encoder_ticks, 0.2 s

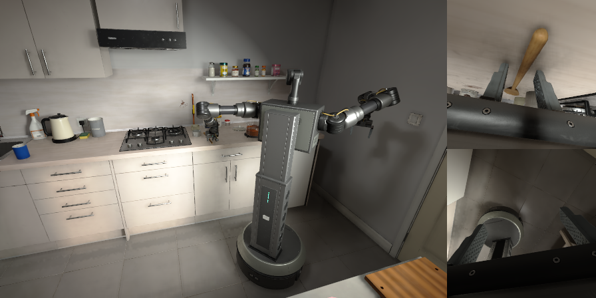R joints 120 40 -127 88 -75 23 134, 564 -387 1077, 0 0 -100, 0 -100 0, 110. L joints 84 141 -122 123 -16 -29 103, 100 709 927, 39 51 -77, -80 60 0, 40. Torso joints 778. Base. Camera -1307 -430 1618, 75 53 -40, 58 -81 1
3414,2499,608,3048,1199,2313,3573,110,3002,3656,657,3447,1867,1713,3220,40,778,0,0,2048

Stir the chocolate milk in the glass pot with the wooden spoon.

3414,2499,608,3047,1199,2313,3573,110,3001,3655,658,3447,1866,1713,3221,40,778,0,0,2048
